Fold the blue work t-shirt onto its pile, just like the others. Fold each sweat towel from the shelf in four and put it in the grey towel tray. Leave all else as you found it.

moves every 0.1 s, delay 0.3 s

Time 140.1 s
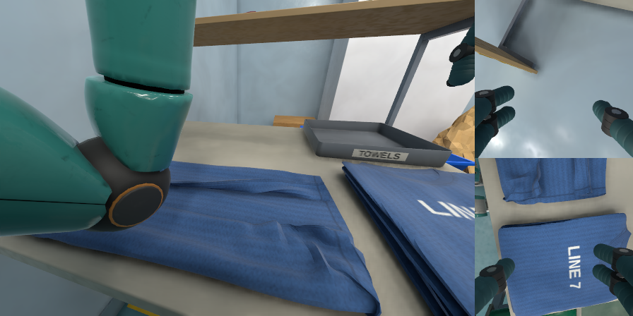C526 R554500281505598517525482595080t500451646i512548647m488548647e622454248 L456466335442517580436551442079t500549645i512452647m488452647e464527283 E514526

L533523512501521484500e463501506
L531520510497520486500e466495511
L528518507494518488500e470490514
L525517504492516489500e472487515
L522517502490514490500e474484516
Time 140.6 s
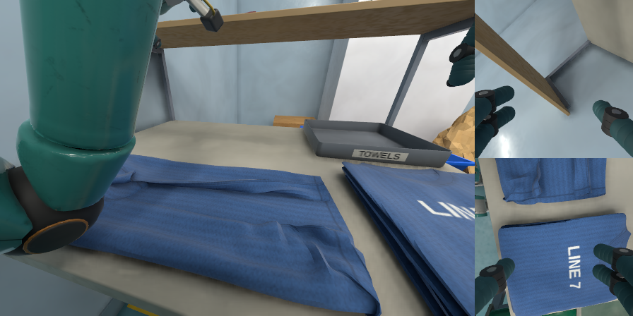C526 R554500281505598517525483595080t500451646i512548647m488548647e623454248 L475478343481517597438574474079t500549645i512452647m488452647e443530285 E514526

L518519499487512492500e475483515
L514521496486511493500e475482513
L510522493485509494500e475482511
L507523491484506495500e477482511
L504522490483505496500e480481510
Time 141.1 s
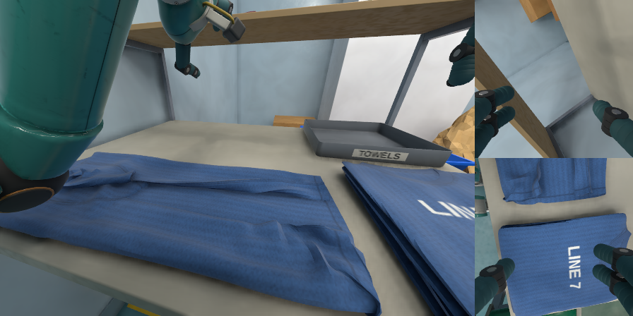C526 R554500281505598517525482595080t500451646i512548647m488548647e623454248 L488489344510536593445580475079t500549645i512452647m488452647e429522293 E514526

L504523488483504497500e481481509
L505523486483503498500e485480510
L507522486482502499500e490479511
L509521486481501500500e495479511
L511519485482501500500e498478511
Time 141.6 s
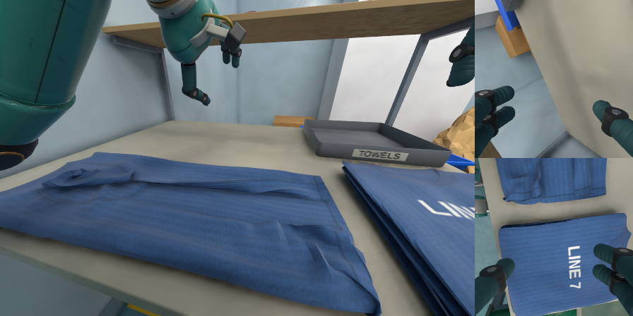C526 R554500281505598517524483595080t500451646i512548647m488548647e622454248 L492504336522562575448573455079t500549645i512452647m488452647e419512298 E514526

L511519484482500500500e500478512
L510518484482498501500e502479512
L508515486483497502500e504479511
L506513486484496502500e503479509
L503512486484495502500e503480508
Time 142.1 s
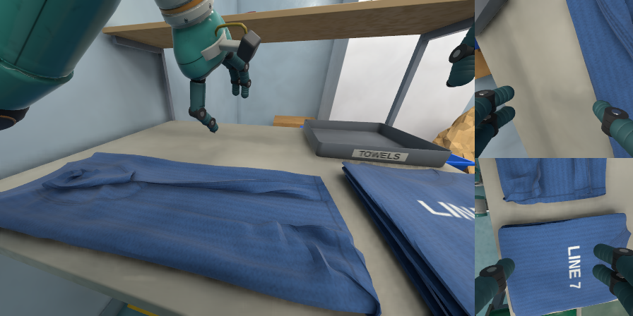C526 R554501281505598517525483595080t500451646i512548647m488548647e622455248 L496514328522582553448556435079t500549645i512452647m488452647e418501304 E514526

L501509487485494502500e503481508
L499508488486493503500e503483507
L498506489488493503500e503483506
L498503490489493503500e502484505
L498503491490492503500e502486504
